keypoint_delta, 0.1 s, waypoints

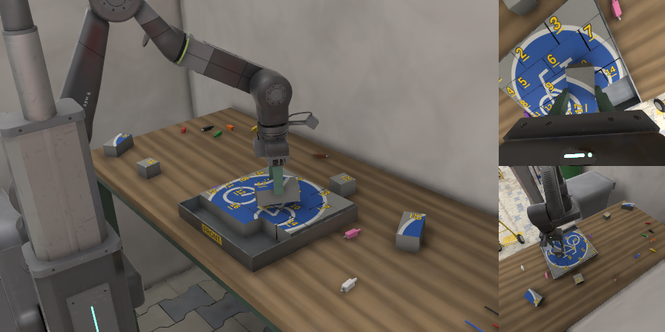R 19 594 1133, 0 100 0, 14 0 -99, 48. Camera 1555, -3 43 90, 100 7 0

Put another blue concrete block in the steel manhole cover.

R472502430543500481457500521
